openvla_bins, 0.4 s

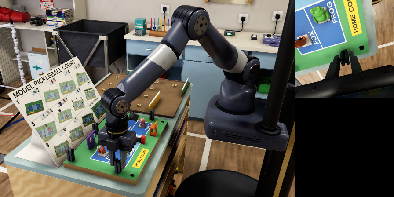R -97 211 912, -2 90 43, 95 15 -29, 26. Base. Camera 656, 1 -90 -44

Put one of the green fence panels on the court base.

129 113 122 128 128 128 60 128 128 128
